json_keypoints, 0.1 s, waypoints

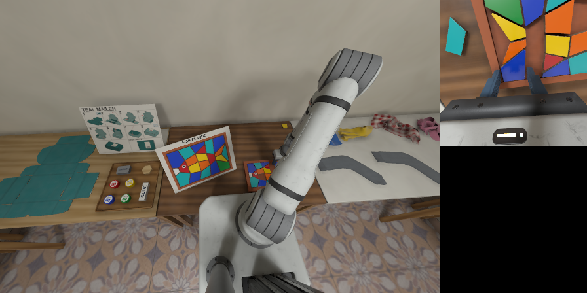R 378 -234 38, 0 0 -100, 6 100 0, 48. Base. Camera -5 145 820, 56 -4 -83, -8 -100 0
{"arm": {"points": [378.1, -234.0, 157.9, 376.3, -268.1, 37.9, 380.5, -200.2, 37.8]}, "base": [0.0, 0.0, 0.000]}

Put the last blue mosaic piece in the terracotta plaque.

{"arm": {"points": [379.1, -233.1, 163.7, 377.5, -267.3, 43.7, 381.7, -199.2, 43.6]}, "base": [0.6, 0.0, 0.000]}
